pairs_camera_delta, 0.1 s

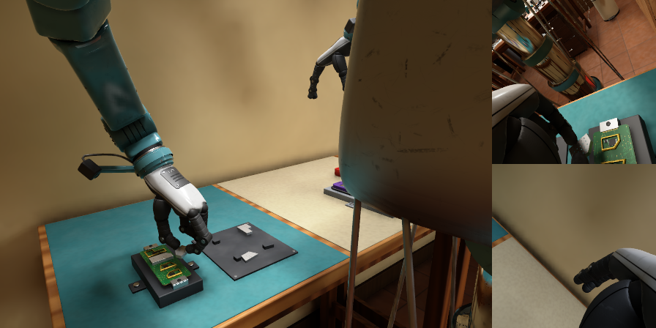R 212 -175 815, 3 96 26, -60 -19 78, 96, tips 15 -12 123, 21 106 124, 4 106 125. L -97 140 515, 3 96 26, -89 -10 45, 6, tips 18 -31 107, 18 -60 108, 7 -45 63. Base. Camera 318, -3 -96 -26

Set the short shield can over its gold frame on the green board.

R: position x=+0 y=+0 z=+0 | L: position x=-6 y=+11 z=-16 rotation rx=+0.6 ry=+20.2 rz=+5.5 grip=-6 thumb thumb_x=+0 thumb_y=-4 thumb_z=-3 index index_x=+1 index_y=+7 index_z=-3 middle middle_x=+0 middle_y=+0 middle_z=+0 | base forward=+0 left=+0 turn_left=+0.0
